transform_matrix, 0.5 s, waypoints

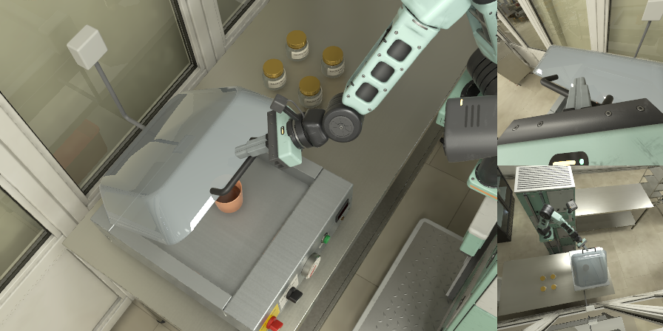R 575 328 462, 73 53 -43, 59 -81 0, 0. Camera 124 740 1469, 36 -34 -87, -81 -57 -12
matrix: 0.349 0.590 0.728 0.575 0.256 -0.807 0.532 0.328 0.902 0.001 -0.432 0.462; gripper: 0.000

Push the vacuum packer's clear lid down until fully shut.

matrix: 0.416 0.560 0.717 0.504 0.288 -0.828 0.480 0.326 0.863 0.007 -0.506 0.342
